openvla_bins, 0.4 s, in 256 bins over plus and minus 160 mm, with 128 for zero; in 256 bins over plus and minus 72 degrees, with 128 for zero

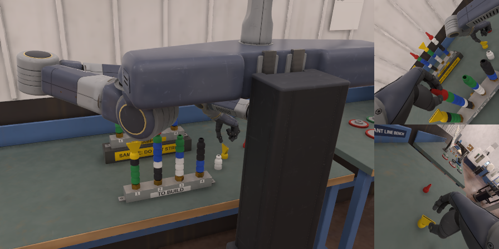R 166 60 1411, 3 91 42, 92 -18 33, 33, tips 15 23 124, 24 70 125, 6 70 125, -10 40 66, -21 39 59. L -98 -1 1093, -17 85 50, 8 52 -85, 10, tips 14 -31 124, 24 -55 125, 7 -58 125, -10 -43 56, -22 -42 51. Base. Camera 1555, 2 -92 -40

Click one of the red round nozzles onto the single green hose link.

128 128 128 128 128 128 87 128 128 128 128 128 128 128 128 128 128 128 128 128 128 128 127 140 131 128 128 128 0 128 128 128 128 128 128 128 128 128 128 128 128 128 128 128 128 128 128
